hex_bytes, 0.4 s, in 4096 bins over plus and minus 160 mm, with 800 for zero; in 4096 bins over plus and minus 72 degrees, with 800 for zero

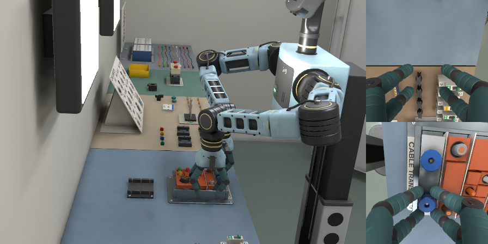R 178 767 1533, 0 100 1, -99 0 -15, 8, tips 19 -12 131, 19 12 131, -19 13 131, -19 -12 131. L 113 670 1205, 0 100 0, 100 0 5, 37, tips 19 27 131, 19 -26 131, -19 -27 131, -19 26 131. Base. Camera 1722, 2 36 93, 100 -6 0

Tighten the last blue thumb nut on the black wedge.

8017FC7F47F47FF359FFF8018678018007B080180079C801800850801800800800800800800AA5800800800800800800800800800800800800800800800
